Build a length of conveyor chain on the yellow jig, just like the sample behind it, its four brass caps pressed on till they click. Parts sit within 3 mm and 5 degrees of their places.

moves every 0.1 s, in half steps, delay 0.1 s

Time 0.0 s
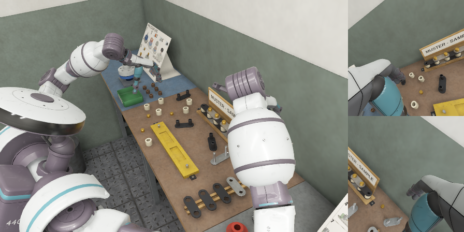C535 R560642430500600500576500565119t521486652i530630654m506630655e539648315 L457648535500600500425500434119t522514652i530370654m506370654e338643552

hold
B500501499
B498505496
B496510493
B495516489
B494521486
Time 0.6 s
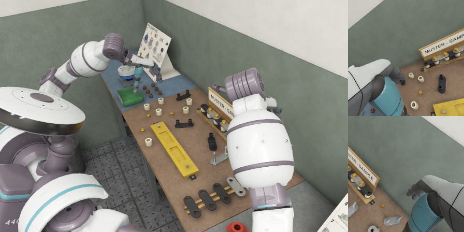C535 R559642429500600500576500564119t521486652i530630654m506630655e536648314 L457648535500600500424500435119t522514652i530370654m506370654e338643553

B492525483
B490528481
B490531478
B489534476
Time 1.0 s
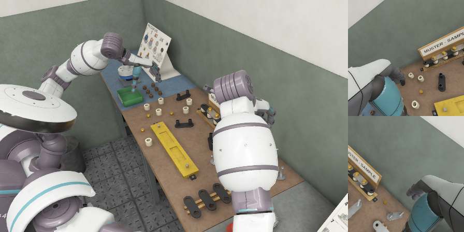C535 R552642426500600500579500561119t521486652i530630654m506630655e524648312 L455648537500600500421500439119t522514652i530370654m506370654e338643560

B488536474
B488538474
B488538473
B488538474
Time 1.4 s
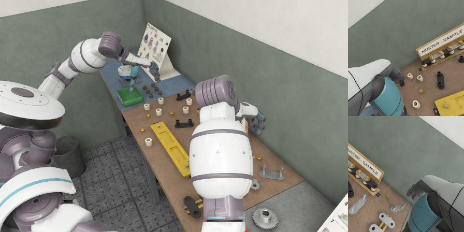C535 R541642420500600500584500555119t521486652i530630654m506630655e505648309 L453648538500600500416500445119t522514652i530370654m506370654e338643571

B488537474
B489535475
B490532477
B491529480
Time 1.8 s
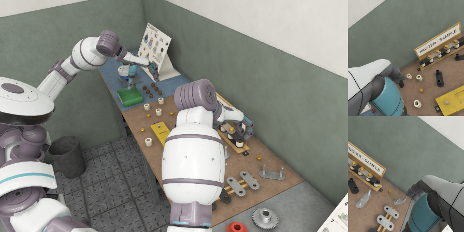C535 R530642416500600500588500548119t521486652i530630654m506630655e485648308 L451648541500600500412500452119t522514652i530370654m506370654e339643582

B492526482
B493522484
B494518487
B495513491
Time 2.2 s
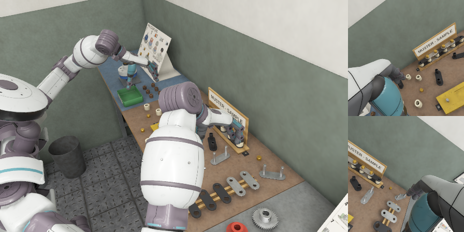C535 R523642414500600500590500543119t521486652i530630654m506630655e471648308 L450648542500600500410500456119t522514652i530370654m506370654e341643590

B497507495
hold
hold
hold
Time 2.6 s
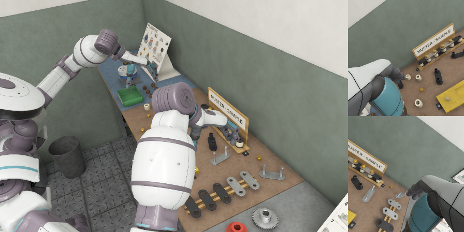C535 R519641413500600500591500541119t521486652i530630654m506630655e466648308 L449648543500600500409500458119t522514652i530370654m506370654e341643592

hold
hold
hold
hold
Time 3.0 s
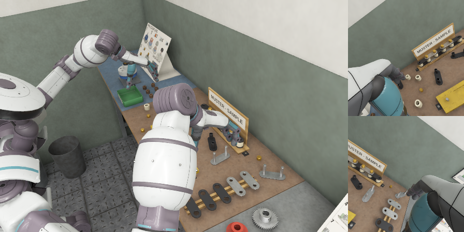C535 R519642413500600500591500541119t521486652i530630654m506630655e467648308 L450648543500600500409500458119t522514652i530370654m506370654e341643592

hold
hold
Ri498500500m500488500
Ri495500500m500458491
Ri493500499m501434464
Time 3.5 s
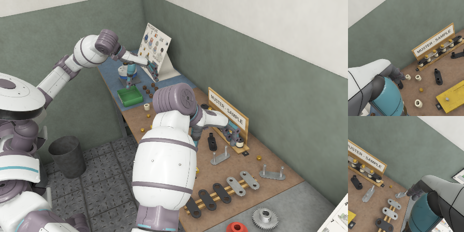C535 R519642413500600500591500541119t521486652i529630654m506627655e467648308 L450648543500600500409500458119t522514652i530370654m506370654e341643592

Ri494500499m503443446
Rm501471456
Rm501492480
Rm501497491
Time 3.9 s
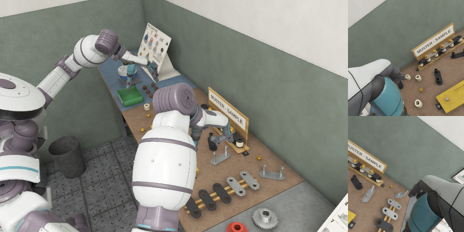C535 R519642413500600500591500541086t521486652i522629653m508556600e467648308 L450648543500600500409500458119t522514652i530370654m506370654e341643592

Rm500499494
Rm500500495
hold
R506504503500502500500t500503501i500490502 L496504504499502499500
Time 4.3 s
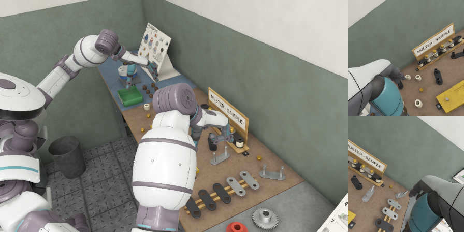C535 R519642413500600500591500541085t521486652i522629653m508554593e467648308 L450648543500600500409500458119t522514652i530370654m506370654e341643592

R522512509500508500500t500506501i500486502 L486512512494506497500
R542526517500514500500t500509501i500486501 L473524524489512498500
R563538523500520500500t500510500i500494500 L462536536483518495500
R578546528500524500500t500510500i500496500 L455544543479520494500
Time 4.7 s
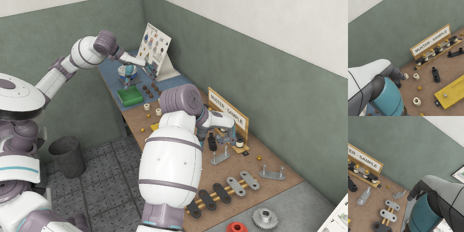C535 R526645415499600500594500535070t522494653i522614654m508555593e468649310 L446651546502600495407499464119t522514652i530370654m506370654e334645593

R583550531499526499500t500503501i500495501 L452548546477522492500
R585552532499528499500t500512502i500485501m500500497 L455544543477520492500
R588554532500530497500t500503500i499500500m500499500 L463534534481516494500
R589554530500530497500t500500499m500500501 L476522524487512496500
